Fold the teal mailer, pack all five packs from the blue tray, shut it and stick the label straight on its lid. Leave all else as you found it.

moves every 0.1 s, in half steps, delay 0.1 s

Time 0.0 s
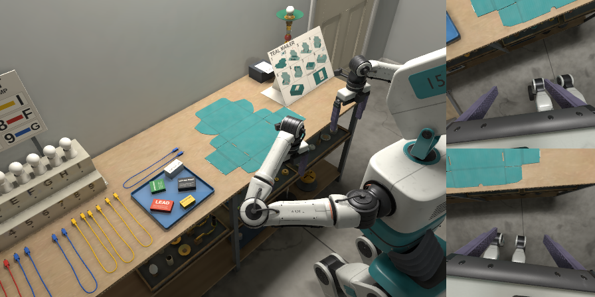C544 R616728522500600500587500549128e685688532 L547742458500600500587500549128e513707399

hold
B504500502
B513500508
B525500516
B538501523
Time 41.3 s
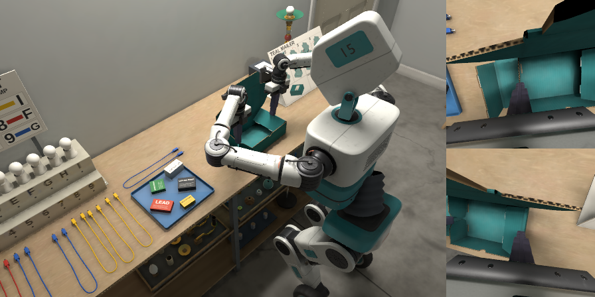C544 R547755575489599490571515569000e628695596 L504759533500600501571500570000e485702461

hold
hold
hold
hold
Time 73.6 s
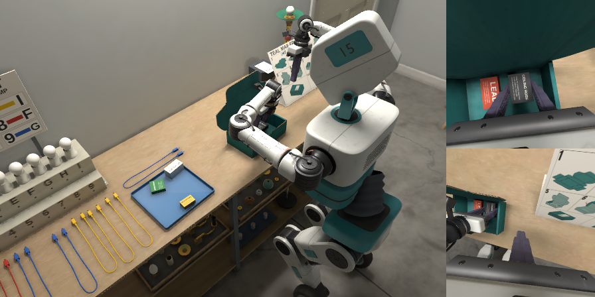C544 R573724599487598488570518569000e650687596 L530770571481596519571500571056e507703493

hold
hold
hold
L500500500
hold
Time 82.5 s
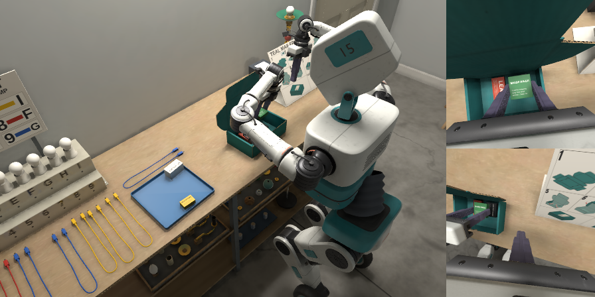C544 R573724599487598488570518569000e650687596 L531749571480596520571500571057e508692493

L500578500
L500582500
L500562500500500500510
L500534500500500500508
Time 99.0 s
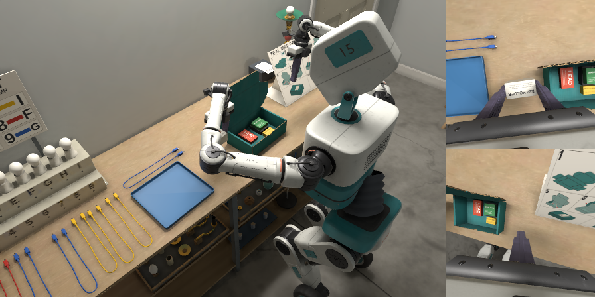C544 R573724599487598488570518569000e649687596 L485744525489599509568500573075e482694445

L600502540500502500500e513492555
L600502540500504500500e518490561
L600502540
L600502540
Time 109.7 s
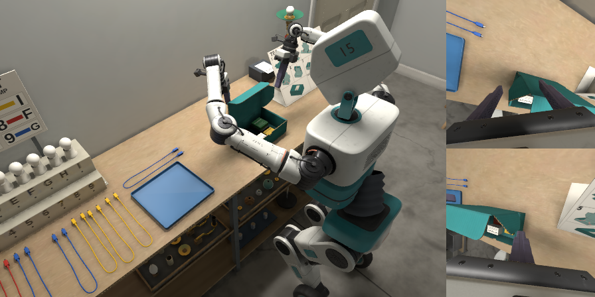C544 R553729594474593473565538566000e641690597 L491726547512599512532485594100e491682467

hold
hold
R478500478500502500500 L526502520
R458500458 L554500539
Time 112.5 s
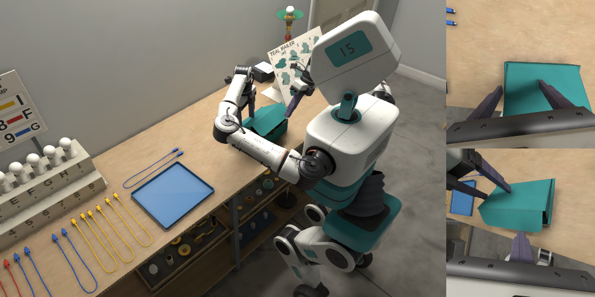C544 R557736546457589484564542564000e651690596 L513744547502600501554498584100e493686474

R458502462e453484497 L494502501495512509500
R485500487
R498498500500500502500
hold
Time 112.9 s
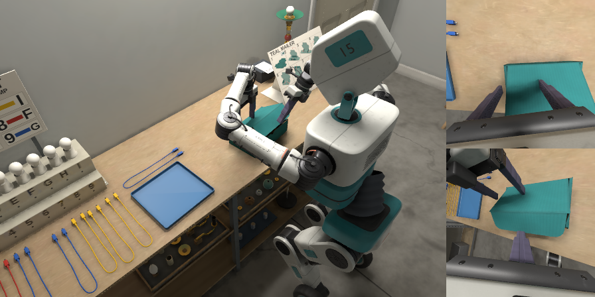C544 R550736539453587485564545563000e640687596 L513744548498600499560502580100e496685476

hold
R497526514500496500500 L498502498496498500500
R493548527500492500500 L500504496496494500500
R483548534 L500504498498494502500
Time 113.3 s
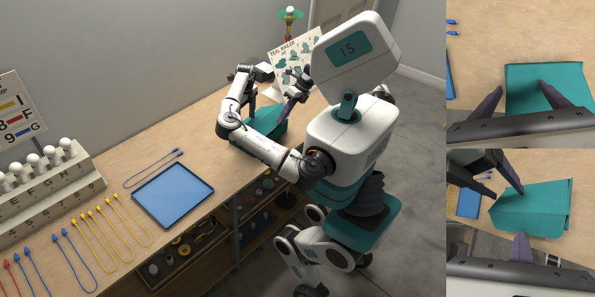C544 R550740541453587484562545564000e641688596 L513744548498600498559503580100e496685477

R473536533 L500506498
R473526529 L502508496
R478522522 L502510496
R489520511 L503514494
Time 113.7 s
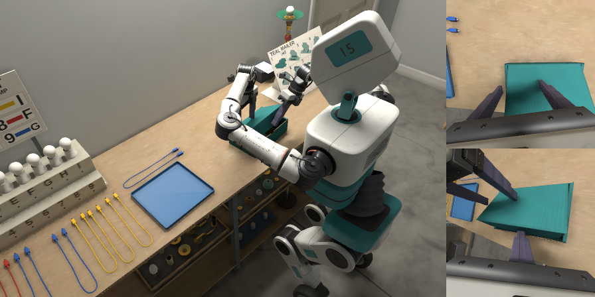C544 R545747547453587483561545565000e640694597 L513745547498600498558503582100e495686476

R498518502 L503516494
R506516495 L503520494
R509514491 L503522494
R513508489 L503522494
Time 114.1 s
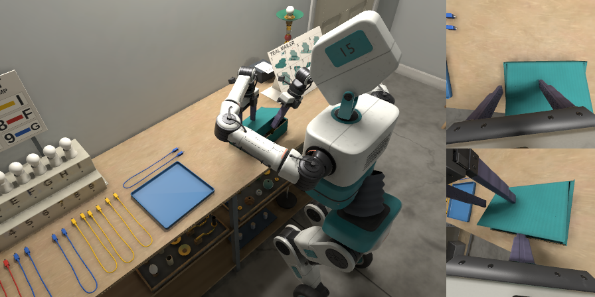C544 R545751547453587483561545565000e640696598 L514747546498600499558502582100e495687476

R519498488 L502522496
R536480498 L502524496
R555466511 L502526496
R568462517 L500526498
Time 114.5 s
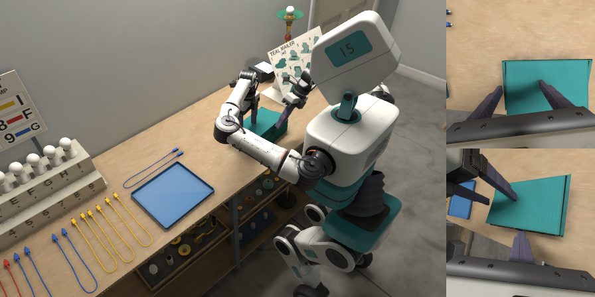C544 R551749546453587484561545565000e644696598 L515752546498600498558502582100e494689475

R564464516e575488489 L498524498
R539478508 L498516500
hold
R500500500
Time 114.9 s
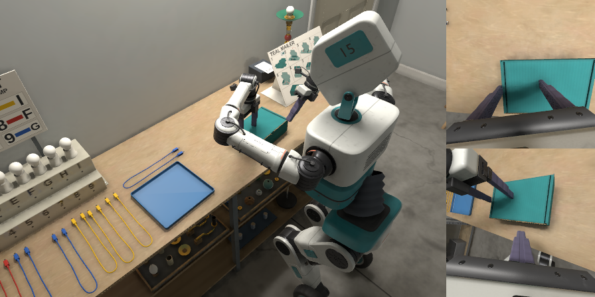C544 R562743548453587484561546565000e659694596 L515755545498600498558503582100e493691475

hold
L496496500
L496458500
L498416500498500500460
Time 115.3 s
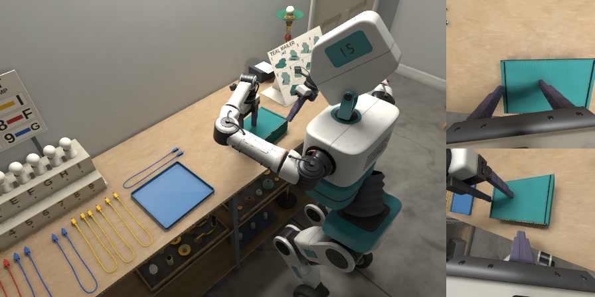C544 R562743548453587483561545565000e658694596 L515754545498600498558503582100e493690475

L502422500
L500456500
L498484500
hold
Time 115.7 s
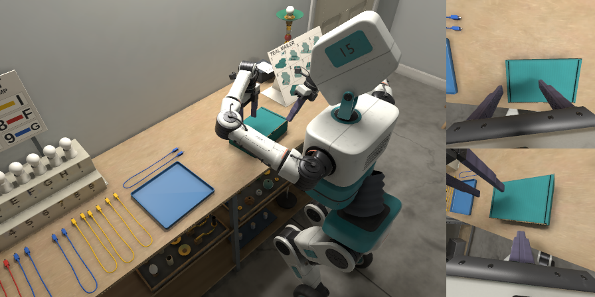C544 R562743548453587483561545565000e658694596 L515740545498600497558503581088e496684476

hold
hold
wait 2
B498500497
B494500487
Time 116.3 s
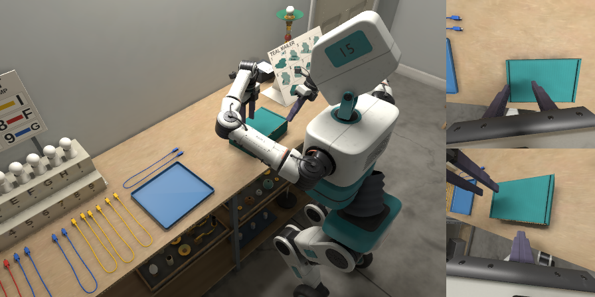C544 R562743548453587483561545565000e658694596 L515740545498600497558503581060e496684476

B490500472
R504500500 B485501458
L502500502 B480501447
R502500500 B476501438
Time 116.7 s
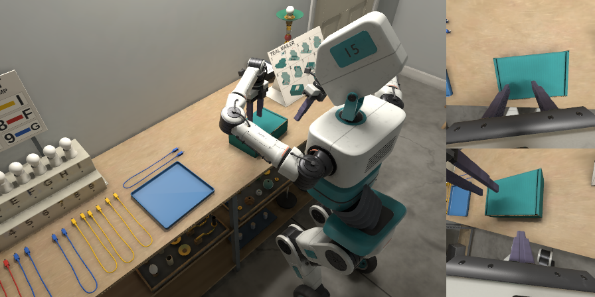C544 R573743549452587488567545559000e671694589 L526740550498600497565503576060e499684481

L502498500 B474501431
B473502427
B473502427
L500500500 B474502429
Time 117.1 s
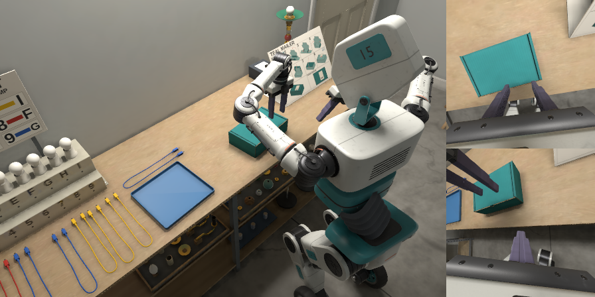C544 R598743546450587498578545543000e701694565 L553740557497600498580504560060e511684495

B476502435
B479501443
B483501454
B487500466
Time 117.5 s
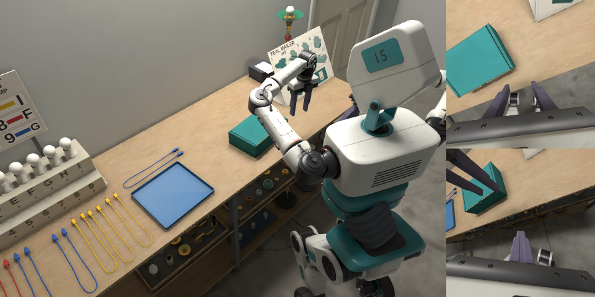C544 R619743539451587508585546528000e725694537 L577740559497600498590504544060e525684506

B493500481
R498500500 L498500500 B498500492
L496502500 B503500489
B507500476
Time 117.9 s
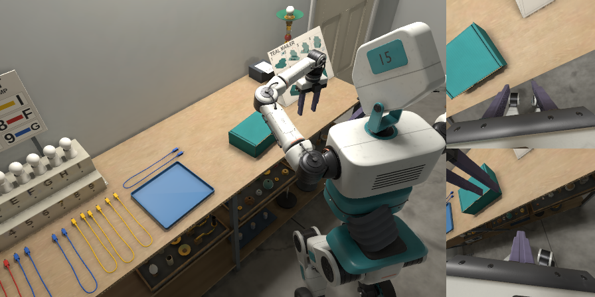C544 R625743536451587510586545523000e732694526 L583740559497600499592504539060e531684509

L502500500 B511500462
R502500502 B515499449
L502500502 B517499439
B519499432
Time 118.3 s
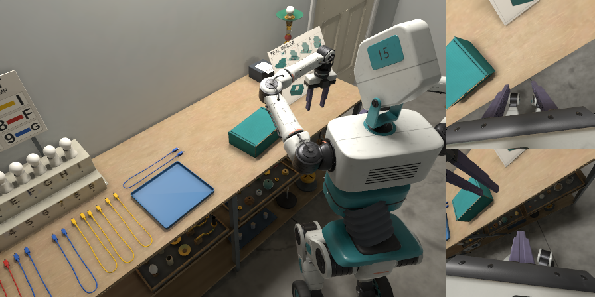C544 R636743541453587517588545512000e739694519 L597740568497600499596503527060e537684523

B520499428
B520498426
B520498428
B519499433
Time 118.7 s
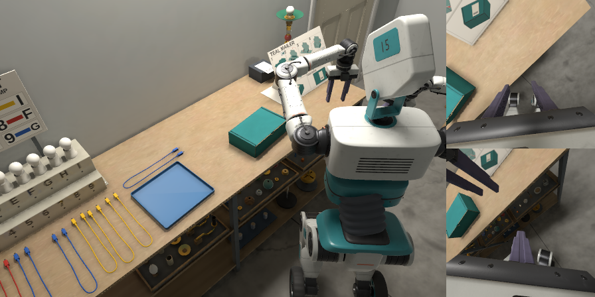C544 R656743545458587526589545493000e752694501 L624740580496600500600504506060e555684548

B516499441
B513499451
B510500463
B507500476
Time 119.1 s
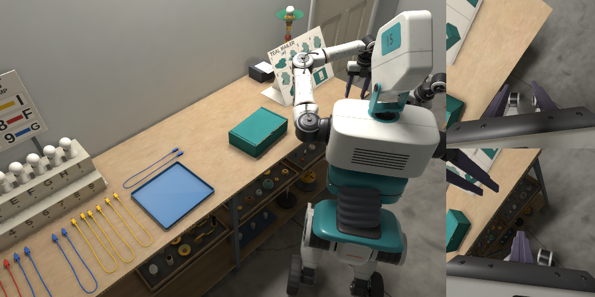C544 R671743545463587533586546478000e759694484 L646740584496600500599504489060e574684566

R498500500 L496500500 B503500490
R498500500
hold
hold
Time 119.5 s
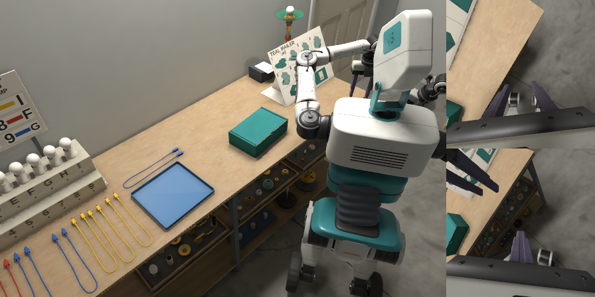C544 R673743544464587534586545476000e760694480 L649740585496600501599504486060e579684570

hold
L456494504500498498500
L410488509501494494500
L391484511501492492500
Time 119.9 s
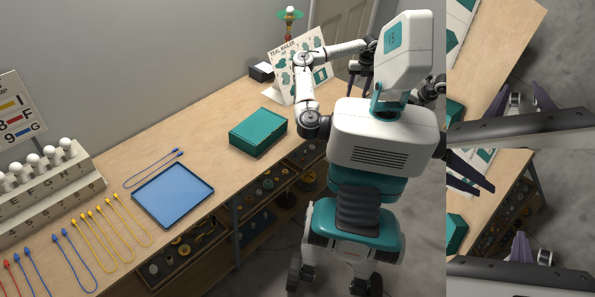C544 R674743544464587534586546475000e760694480 L643739585498600501599502487060e575684570

L393486511499494492500
L395486510499494494500
L393486511499492494500
L395486510499492494500e402510463
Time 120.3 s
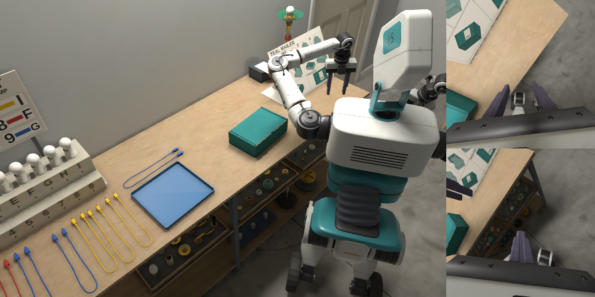C544 R673743544464587534586545475000e760694480 L620736588504600502600496492060e549686568

L395486510499494494500e407510457
L395486512499494494500e415514454
L395488514499492494500e423516451
L395490518499490492500
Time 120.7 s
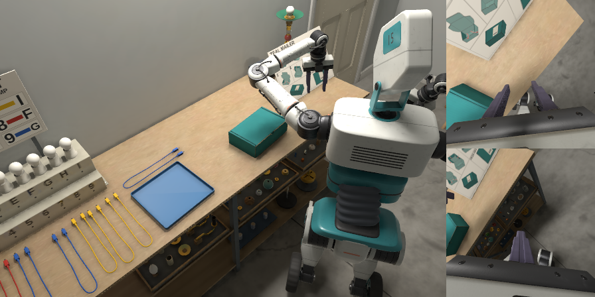C544 R673743544464587534586546476000e760694480 L597733590510599502599490497060e528689558

L398492524499490490500
L401492532501488488500
L403494538501486486500
L404496542500484484500
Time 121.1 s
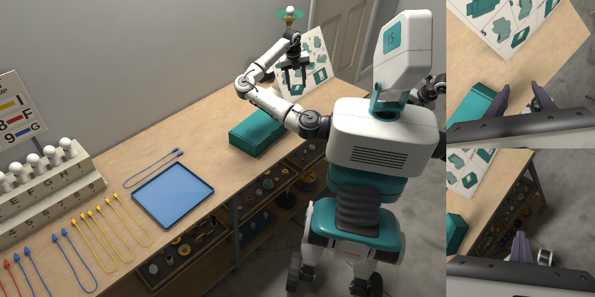C544 R673743544464587534586545475000e760694480 L575731596519598504598481506060e514694547

L404498546500482484500
L406498549502482482500
L411498551502480480500
L423500554502478478500
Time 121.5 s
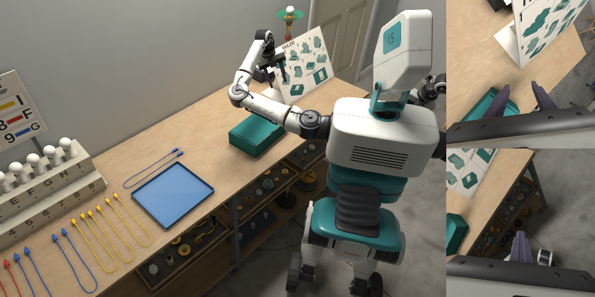C544 R673743544464587534586545475000e760694480 L554731606532594507593467518060e507698539

L437502556504474476500
L451502557504472476500
L461502556503474474500
L471504555503474474500
